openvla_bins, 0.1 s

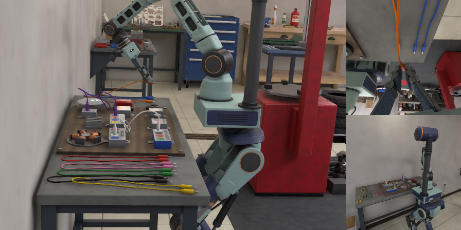R -115 -169 2340, 54 80 26, -33 -8 94, 11. Base. Camera 548, 5 -97 -25

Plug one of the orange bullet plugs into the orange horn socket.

129 126 119 119 117 132 0 128 128 128
